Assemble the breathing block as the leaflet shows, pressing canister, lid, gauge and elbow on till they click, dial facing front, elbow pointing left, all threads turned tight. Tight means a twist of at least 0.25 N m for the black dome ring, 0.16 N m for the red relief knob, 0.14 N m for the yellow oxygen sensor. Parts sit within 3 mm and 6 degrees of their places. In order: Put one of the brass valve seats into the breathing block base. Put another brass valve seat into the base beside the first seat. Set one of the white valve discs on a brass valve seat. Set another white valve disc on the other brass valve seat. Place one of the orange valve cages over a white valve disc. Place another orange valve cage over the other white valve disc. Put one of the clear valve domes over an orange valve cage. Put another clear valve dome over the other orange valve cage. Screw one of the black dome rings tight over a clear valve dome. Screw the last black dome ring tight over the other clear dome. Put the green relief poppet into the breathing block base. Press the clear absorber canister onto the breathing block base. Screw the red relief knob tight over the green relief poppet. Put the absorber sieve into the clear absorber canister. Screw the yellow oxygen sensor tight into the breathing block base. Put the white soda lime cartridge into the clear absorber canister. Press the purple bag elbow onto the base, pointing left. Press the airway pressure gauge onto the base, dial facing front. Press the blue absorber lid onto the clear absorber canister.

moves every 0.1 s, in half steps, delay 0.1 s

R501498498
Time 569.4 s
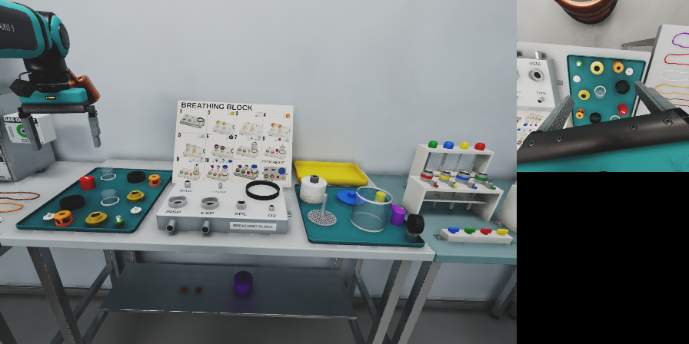C524 R393555393500600500405500470110

E507511
E526536
E549569
E568596
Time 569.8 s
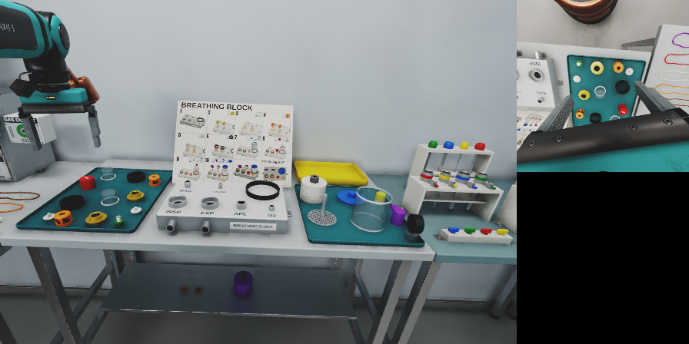C524 R393556393500600500405500470110

E574605
E565591
E543560
hold
